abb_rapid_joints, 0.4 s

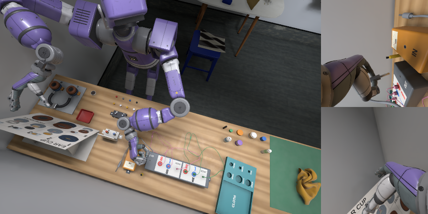R joints 4 133 32 135 -129 70 -13, 529 -229 388, 73 28 -63, 44 -89 12, 96, tips 15 -12 123, 21 106 124, 4 106 125, -13 107 122. L joints 93 35 -94 99 -2 -106 41, 577 265 132, 13 90 -42, -99 7 -14, 2, tips 18 -34 106, 18 -57 108, 7 -45 63, -10 -44 55. Torso joints 431. Base. Camera 615 303 961, -38 -6 -92, -27 96 5
T_ROB_R: MoveAbsJ [4.1,133.2,31.5,135.1,-128.9,69.9,-12.7], vmax, fine, tool0;
T_ROB_R: g_MoveTo 96.0;
T_ROB_R: Set_thumb [14.9,-12.0,123.1];
T_ROB_R: Set_index [21.1,105.6,124.2];
T_ROB_R: Set_middle [3.9,106.3,125.3];
T_ROB_R: Set_ring [-12.5,106.7,121.6];
T_ROB_L: MoveAbsJ [93.3,35.4,-93.7,99.3,-1.7,-106.4,41.0], vmax, fine, tool0;
T_ROB_L: g_MoveTo 1.9;
T_ROB_L: Set_thumb [17.8,-34.1,106.1];
T_ROB_L: Set_index [18.4,-57.0,107.9];
T_ROB_L: Set_middle [6.7,-45.1,62.7];
T_ROB_L: Set_ring [-10.1,-43.6,55.3];
Set_torso [431.3];
Set_base [0.0,0.0,0.0];

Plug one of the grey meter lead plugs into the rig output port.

T_ROB_L: MoveAbsJ [93.5,38.4,-99.8,99.4,-7.4,-100.7,36.2], vmax, fine, tool0;
T_ROB_L: g_MoveTo 0.0;
T_ROB_L: Set_thumb [18.8,-42.4,101.6];
T_ROB_L: Set_index [20.2,-47.6,102.7];
T_ROB_L: Set_middle [6.8,-44.3,63.4];
T_ROB_L: Set_ring [-10.1,-43.7,55.3];
